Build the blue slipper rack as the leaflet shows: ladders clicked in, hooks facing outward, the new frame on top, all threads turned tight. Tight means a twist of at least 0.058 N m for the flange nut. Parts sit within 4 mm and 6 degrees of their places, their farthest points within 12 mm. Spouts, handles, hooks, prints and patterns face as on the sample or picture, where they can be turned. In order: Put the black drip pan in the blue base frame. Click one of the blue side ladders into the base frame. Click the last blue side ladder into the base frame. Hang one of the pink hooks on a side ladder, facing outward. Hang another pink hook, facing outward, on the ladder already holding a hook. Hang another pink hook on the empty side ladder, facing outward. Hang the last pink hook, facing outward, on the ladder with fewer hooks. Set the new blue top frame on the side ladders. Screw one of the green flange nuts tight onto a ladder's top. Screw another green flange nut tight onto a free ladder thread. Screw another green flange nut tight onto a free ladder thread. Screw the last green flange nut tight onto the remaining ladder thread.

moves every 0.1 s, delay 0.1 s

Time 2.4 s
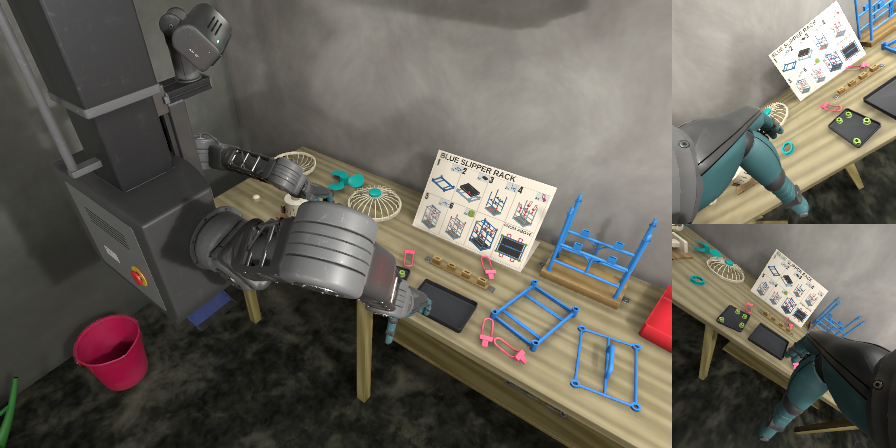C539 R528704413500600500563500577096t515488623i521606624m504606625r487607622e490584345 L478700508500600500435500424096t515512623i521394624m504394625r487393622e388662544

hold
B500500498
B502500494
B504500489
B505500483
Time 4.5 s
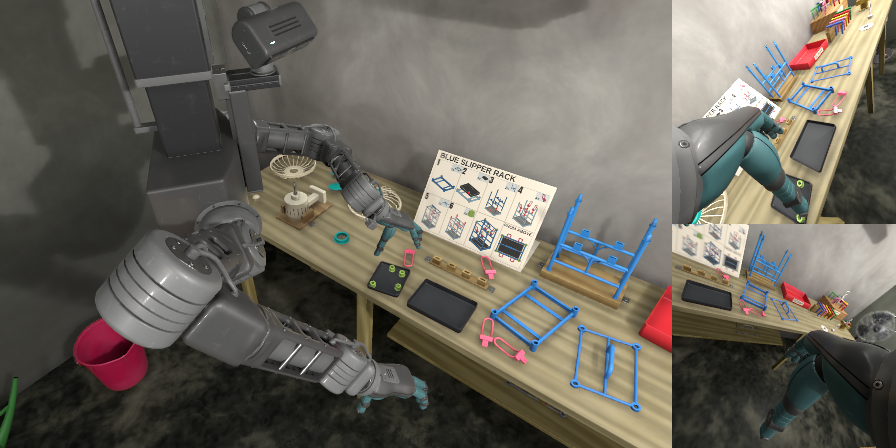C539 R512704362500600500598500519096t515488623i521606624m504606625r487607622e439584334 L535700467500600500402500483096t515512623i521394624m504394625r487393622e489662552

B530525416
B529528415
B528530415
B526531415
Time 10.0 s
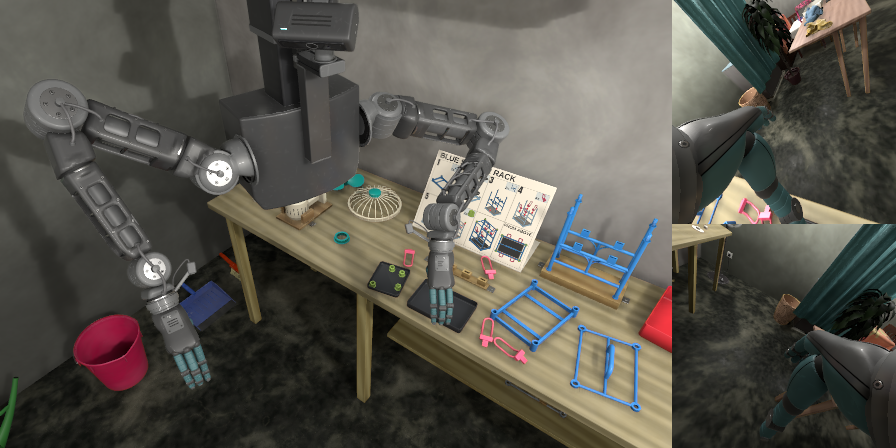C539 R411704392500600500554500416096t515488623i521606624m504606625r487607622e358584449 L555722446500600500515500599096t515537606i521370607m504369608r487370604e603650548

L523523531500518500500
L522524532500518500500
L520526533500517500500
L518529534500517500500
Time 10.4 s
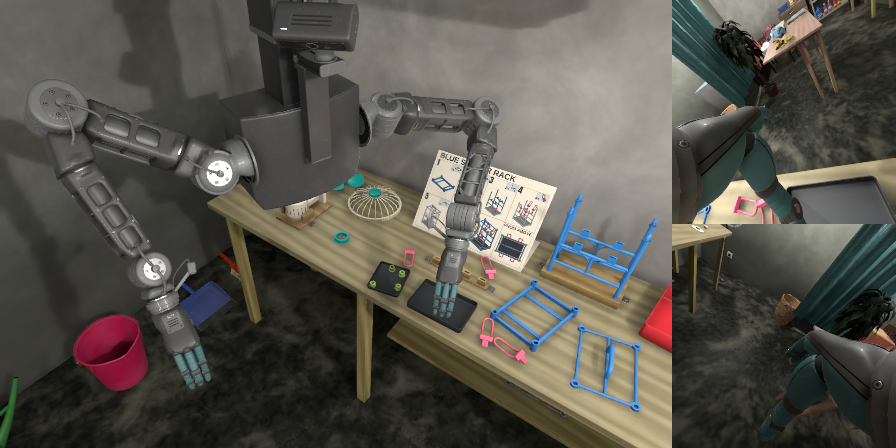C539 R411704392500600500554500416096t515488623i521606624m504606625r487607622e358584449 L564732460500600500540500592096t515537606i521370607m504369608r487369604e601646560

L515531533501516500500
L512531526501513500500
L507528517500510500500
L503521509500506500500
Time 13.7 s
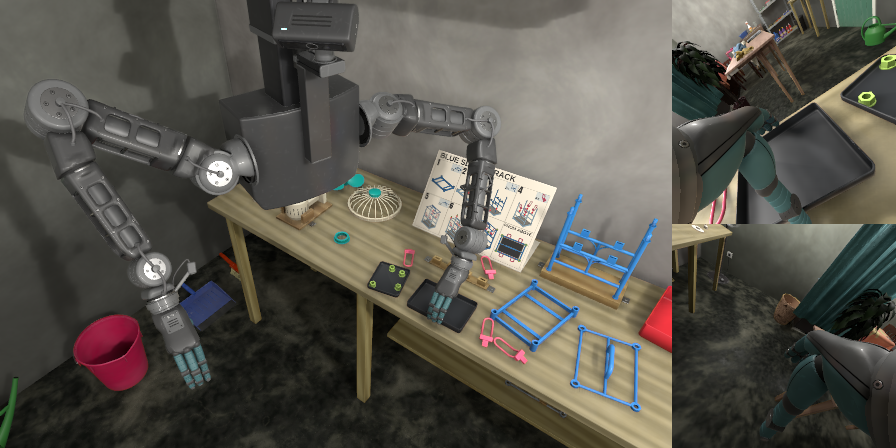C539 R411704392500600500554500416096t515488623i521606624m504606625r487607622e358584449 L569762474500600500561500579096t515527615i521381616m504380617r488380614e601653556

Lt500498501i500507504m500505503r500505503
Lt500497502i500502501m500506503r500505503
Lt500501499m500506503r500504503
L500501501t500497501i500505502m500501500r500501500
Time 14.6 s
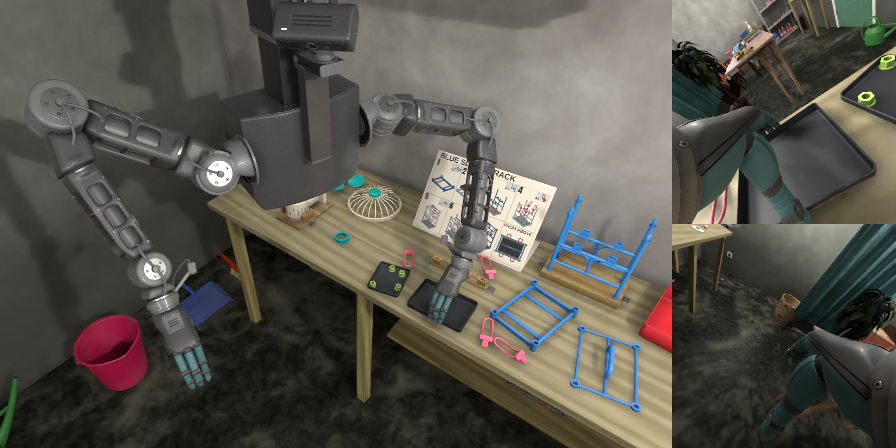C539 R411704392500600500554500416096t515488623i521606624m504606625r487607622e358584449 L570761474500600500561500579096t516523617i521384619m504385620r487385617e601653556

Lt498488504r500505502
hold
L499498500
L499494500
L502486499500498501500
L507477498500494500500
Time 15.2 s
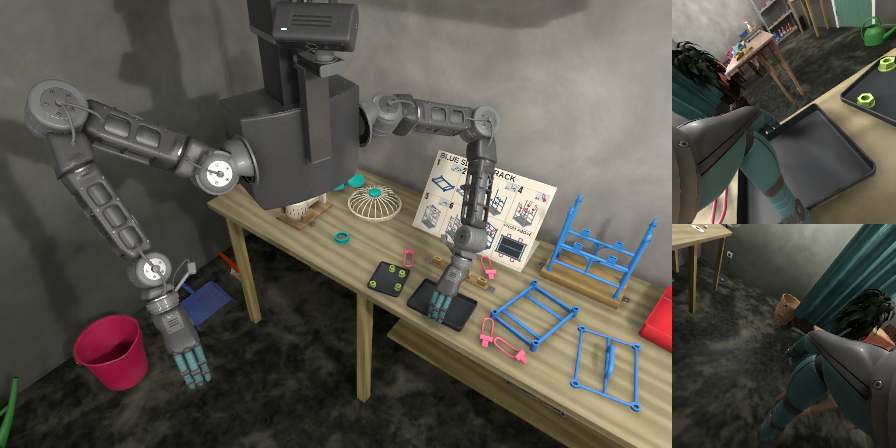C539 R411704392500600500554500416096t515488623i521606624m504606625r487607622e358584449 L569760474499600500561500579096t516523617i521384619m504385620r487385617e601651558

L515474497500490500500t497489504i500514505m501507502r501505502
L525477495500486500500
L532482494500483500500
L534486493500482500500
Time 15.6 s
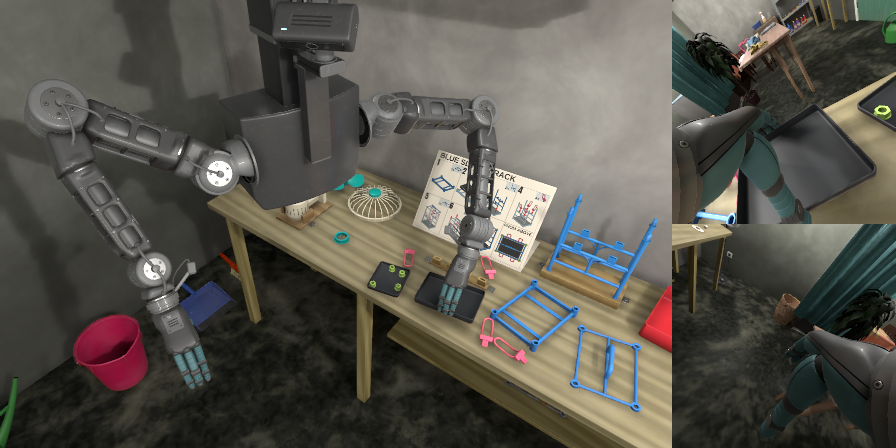C539 R411704392500600500554500416096t515488623i521606624m504606625r487607622e358584449 L578750473499600500547500588096t515524617i521385619m504385621r488385618e600646564

L534491493500482500500
L534495493500482499500
L533497493500482499500
L532498494499481499500
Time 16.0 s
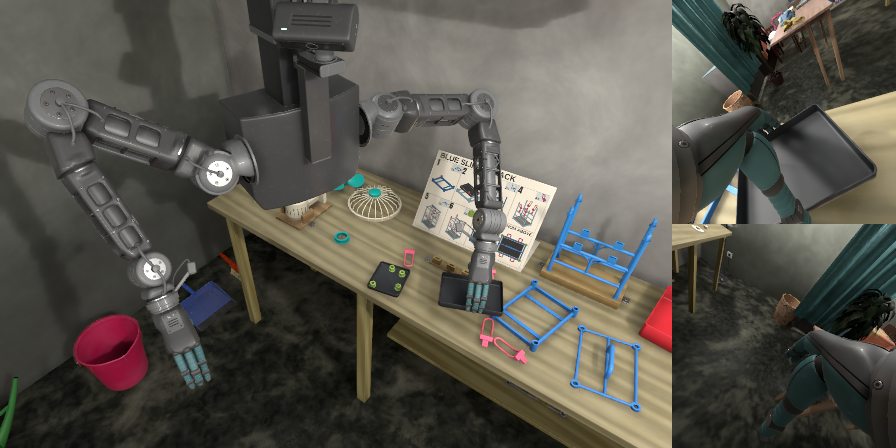C539 R411704392500600500554500416096t515488623i521606624m504606625r487607622e358584449 L593746471500600500521500598096t515524617i522385619m504385621r488385618e600644566

L532499494499481500500
L532500494500481500500
L532500493500482500500
L531500493500482500500
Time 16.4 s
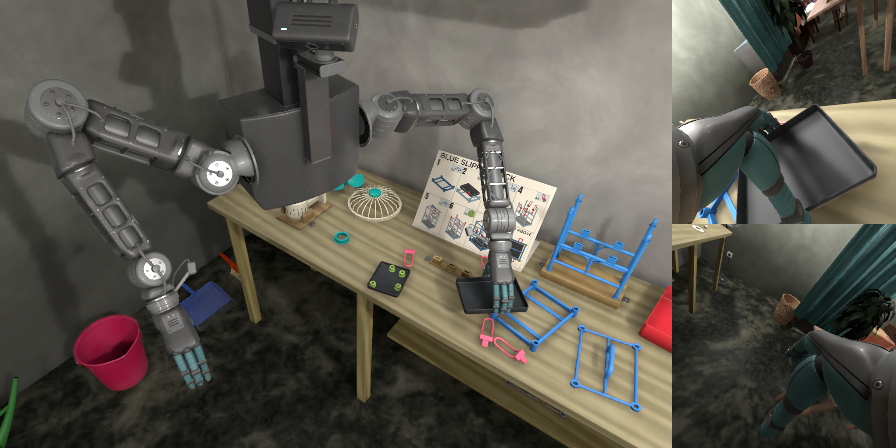C539 R411704392500600500554500416096t515488623i521606624m504606625r487607622e358584449 L607746468500600500493500600096t515524617i522385619m504385621r488385618e600644565

L532499493500481499500
L534498492500481499500t499489503m500507501r500504501
L535497492500481500500
L537496491500482500500e503502488
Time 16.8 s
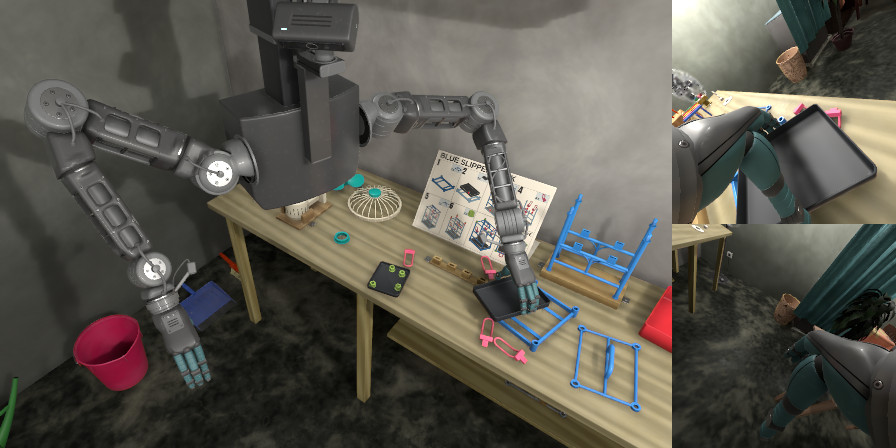C539 R411704392500600500554500416096t515488623i521606624m504606625r487607622e358584449 L621745466500600500465500594096t516523617i522385619m504385621r488385617e601646562

L535500492500484499500i499514505r500504501
L531506492500486499500
L521512496501489500500
L510513497500494500500t496491503i499515505r500503501
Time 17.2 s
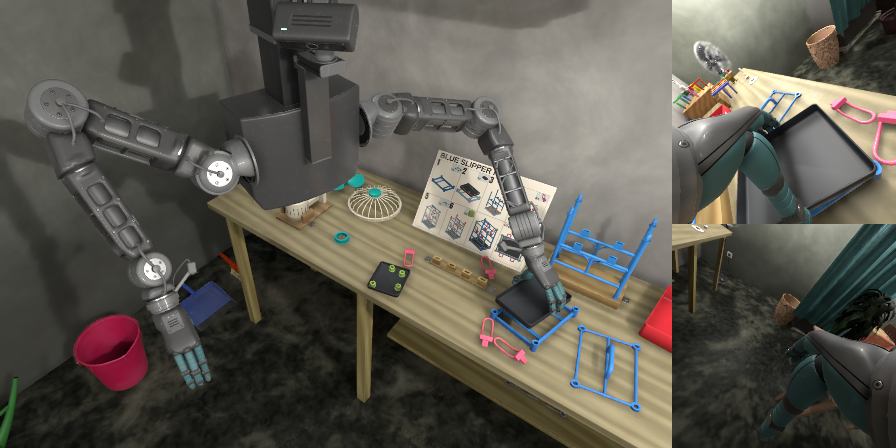C539 R411704392500600500554500416096t515488623i521606624m504606625r487607622e358584449 L635747463500600501445499583096t517523617i521385619m504385621r488385617e602649556

L503510499500497499500
L501506501
L500502500500500500500
hold
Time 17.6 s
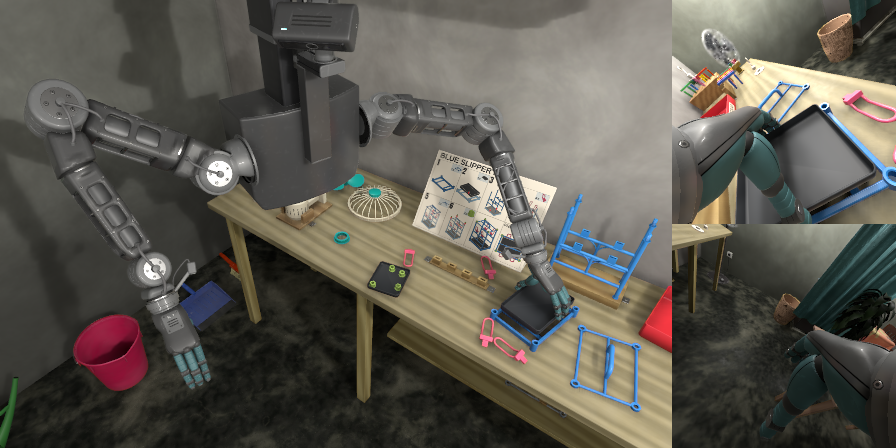C539 R411704392500600500554500416096t515488623i521606624m504606625r487607622e358584449 L637751463500600501441499581096t516523617i521385619m504385621r488385617e602651554

hold
L500500500
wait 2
L500506498499500502500
L500511496498500504500
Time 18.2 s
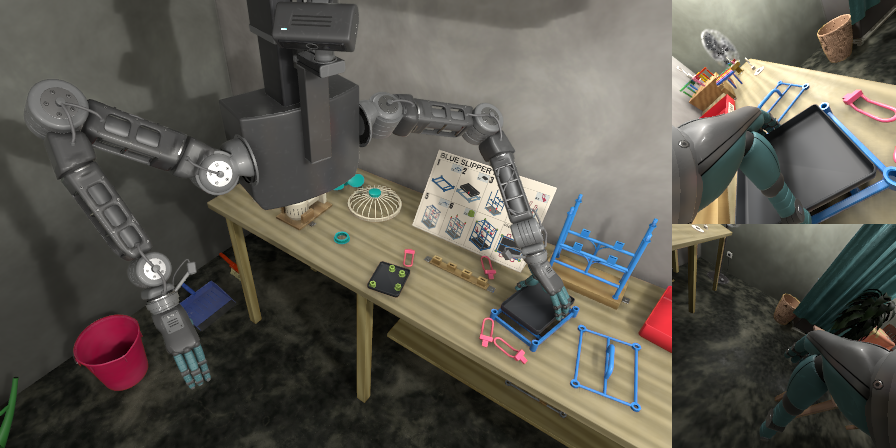C539 R411704392500600500554500416096t515488623i521606624m504606625r487607622e358584449 L637752462499600500441499581096t515523617i521385619m504385621r488385617e602651554

L500512497t497492503i500515505
L500511499
L500510500
L500509501
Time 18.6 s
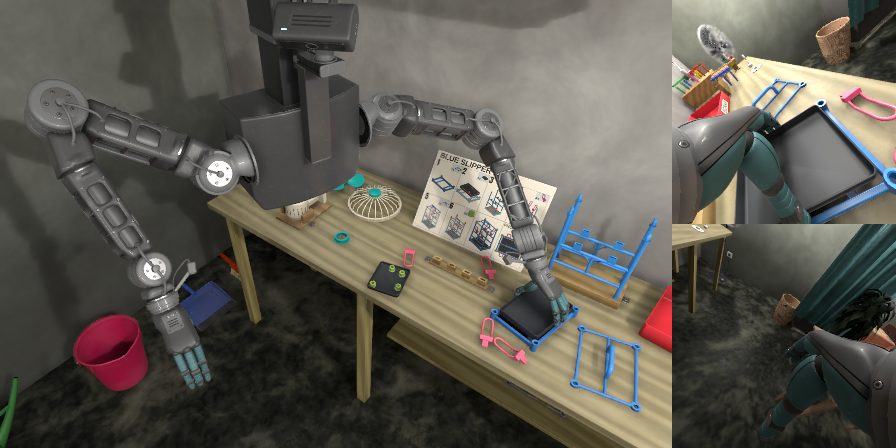C539 R411704392500600500554500416096t515488623i521606624m504606625r487607622e358584449 L637757462496600499441499581096t515524617i521386619m504386621r488385617e602654551

L500507500
L500505500
L500503500
L500502500500500501500t499491503i499514505m500507502
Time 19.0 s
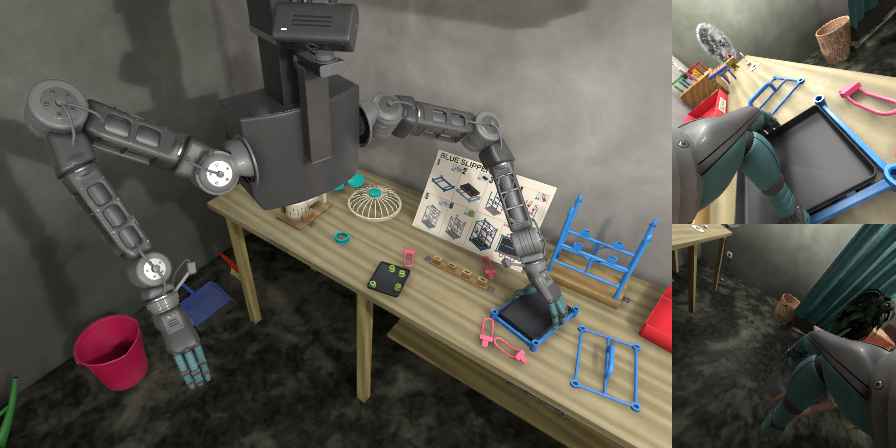C539 R411704392500600500554500416096t515488623i521606624m504606625r487607622e358584449 L637759461497600499441499581096t514524617i521386619m504386621r488385617e601655550

hold
hold
hold
Lt497495502i500507503m500503501r500501501
Lt499500500i500501500m501500500r501500500
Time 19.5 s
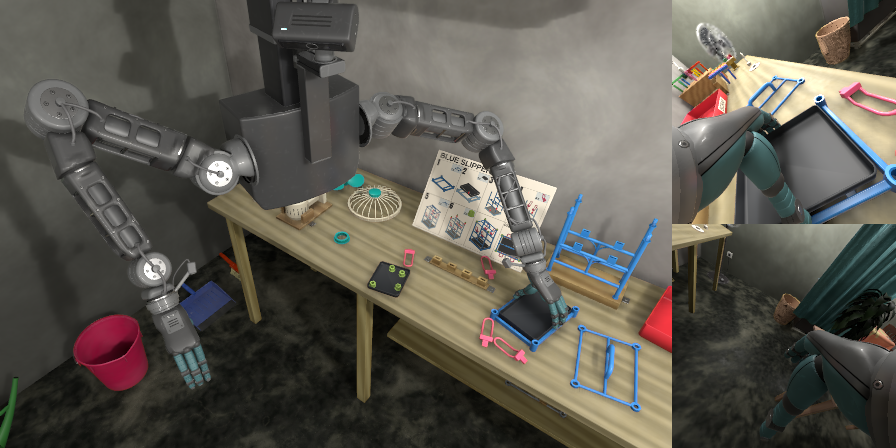C539 R411704392500600500554500416096t515488623i521606624m504606625r487607622e358584449 L637759461496600498441499581096t515524617i521386619m504386621r488385617e601655550

Lt501502499i500498499m500498499r500498498
Lt500504497i500496497m500496497r500496497
L500500500t501508494i500489491m500490492r500492493
Lt499506494m500490492r500491493
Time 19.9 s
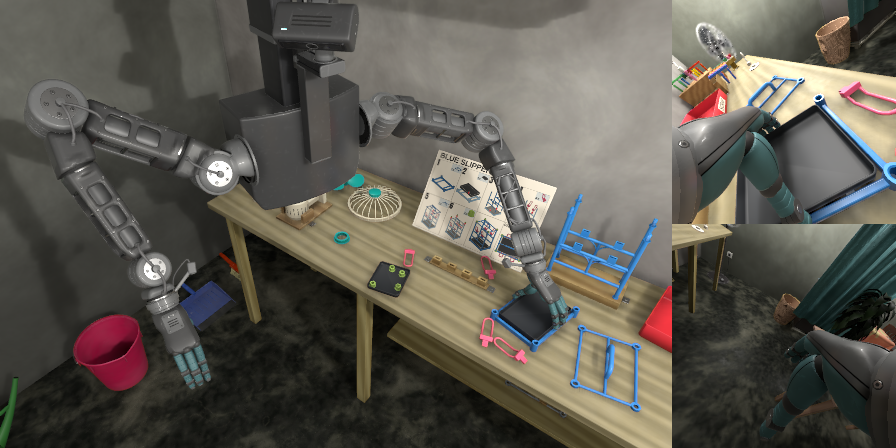C539 R411704392500600500554500416096t515488623i521606624m504606625r487607622e358584449 L637759462496600499441499581096t515528615i521382617m504382618r488382614e601655550

Li500494495m500494495
Li500499499
hold
Lt500500501
L500497500
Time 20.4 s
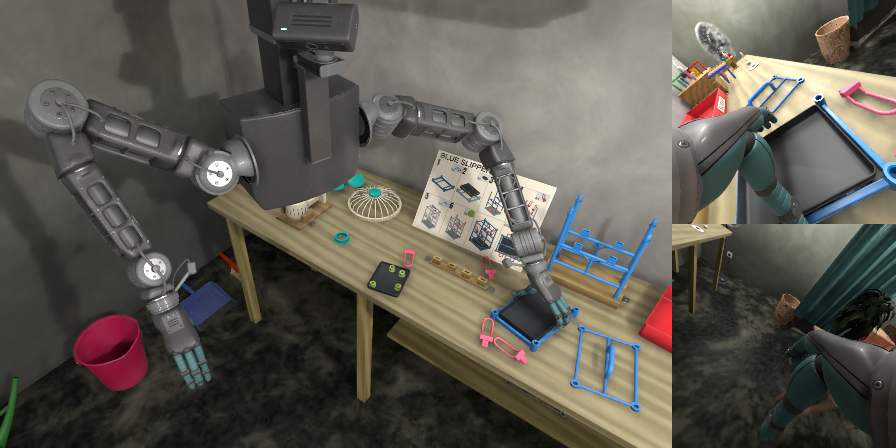C539 R411704392500600500554500416096t515488623i521606624m504606625r487607622e358584449 L637759462496600499441498581096t514533610i521374610m504374612r488374608e601655550

L500493500
L500487500
L500479500
L501478500500499500500
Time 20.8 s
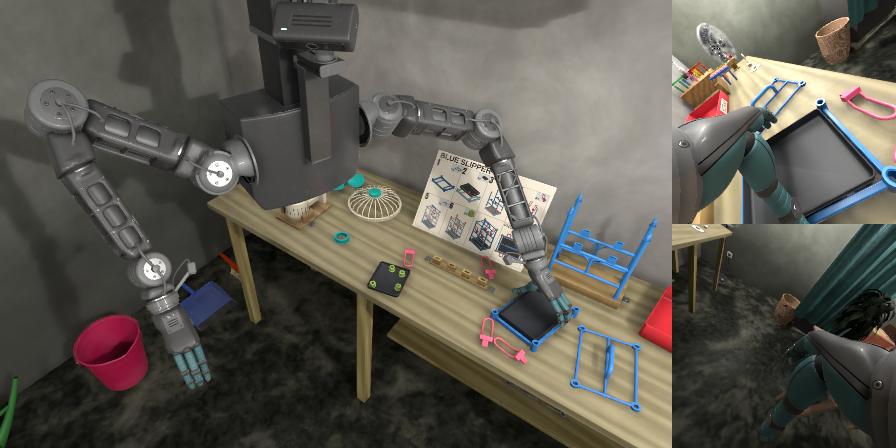C539 R411704392500600500554500416096t515488623i521606624m504606625r487607622e358584449 L637754461496600499441499581096t515533611i521374610m504374612r488374608e602652552

L501484501500497500500
L501491501500497500500
L501496500
hold
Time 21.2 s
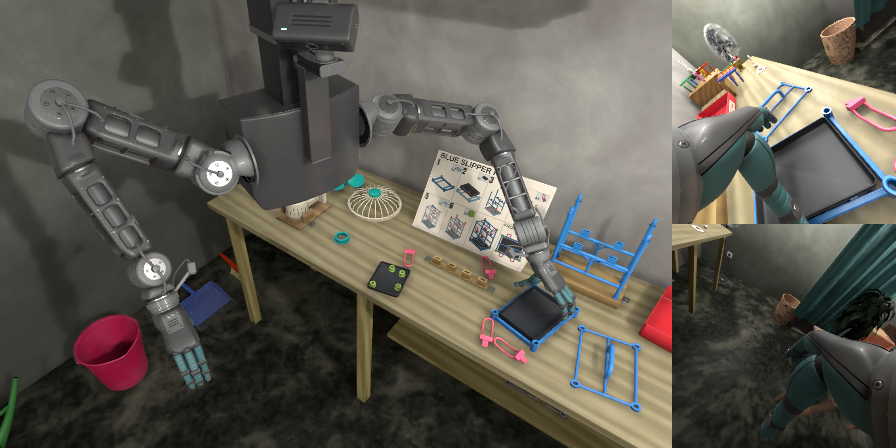C539 R411704392500600500554500416096t515488623i521606624m504606625r487607622e358584449 L637749462496600499439499579096t515533611i521374610m504374612r488374608e602650555

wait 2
Lt501499500i500502501
Lt501495504i501506506m500503503r499509504
Lt502489508i502512510m501509507r499544507
Lt502484510i502514510m502515511r501577484
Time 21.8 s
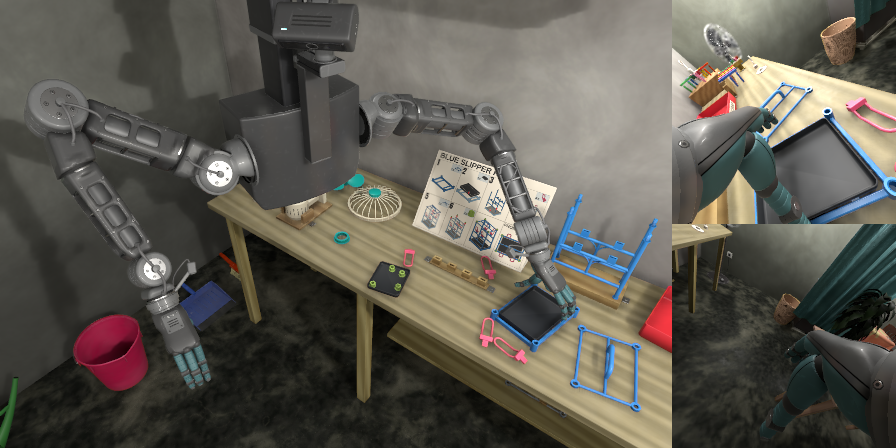C539 R411704392500600500554500416096t515488623i521606624m504606625r487607622e358584449 L637749462496600499439499579096t516528615i522379616m504378615r487390614e602650554

Lt501485508i501515508m502516510r502569459
Lt500490505r503537454
hold
Lt499498501
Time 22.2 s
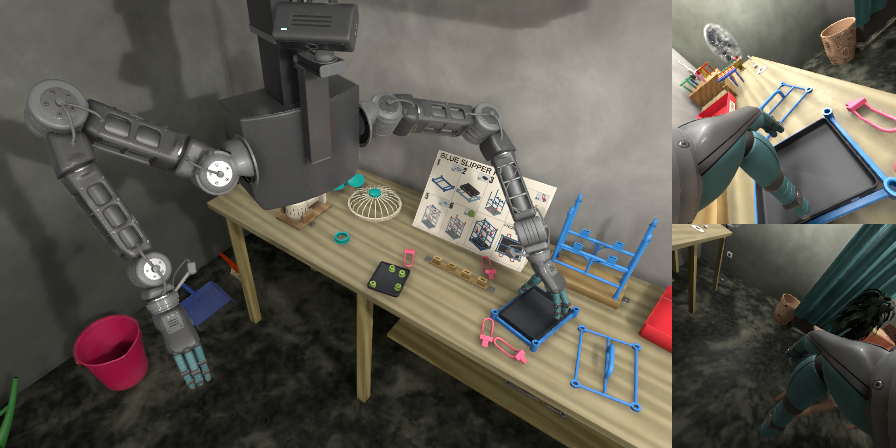C539 R411704392500600500554500416096t515488623i521606624m504606625r487607622e358584449 L637749462496600499439499579096t516513623i523394624m506393625r490459569e602650554

Lr500501497
L501498501500499500500t499488501i500516501m500512500
L503495503500497500500r500500499
L508491505500495500500t499487500i500514500m500512500
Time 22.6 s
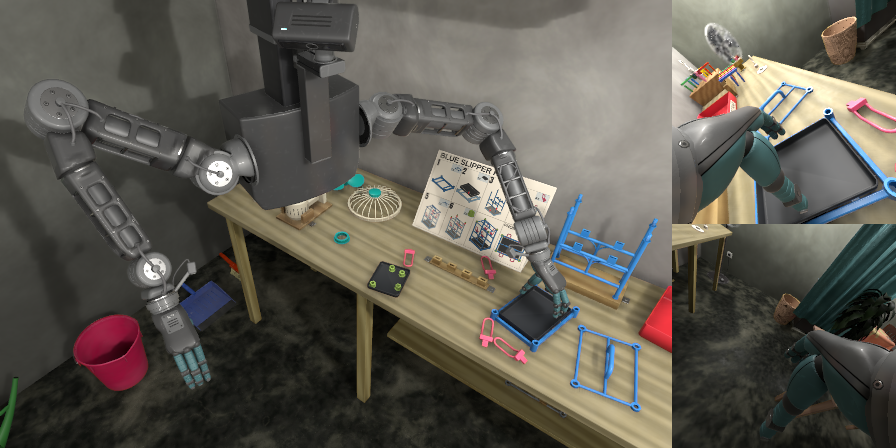C539 R411704392500600500554500416096t515488623i521606624m504606625r487607622e358584449 L638748462496600498437499578083t515503624i523408625m506403625r490460566e602650555

L513486508500492499500t500489500i500512500m500512500
L516481511500488499500t500487500i500513500m500512500
L518479513500484500500t500486500i500513500m500512500
L521478513500482500500t500488500i500512500m500512500
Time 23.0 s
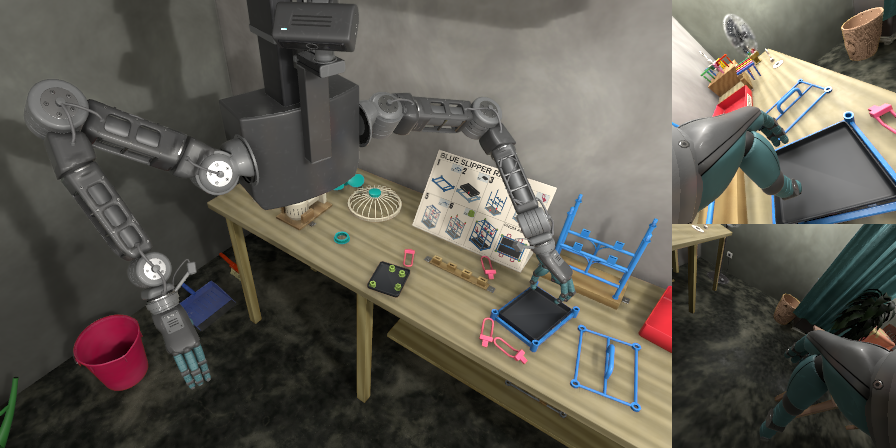C539 R411704392500600500554500416096t515488623i521606624m504606625r487607622e358584449 L644740467497600498425499566053t515488624i523423625m506417625r490460566e601647559

L520478512500482500500t500490500i500510500m500512500
L520480513501482499500t500491500i500504500m500512500
L519482512501481499500t500496500i500503500m500505500
L519483511500481500500t500497500m500504500
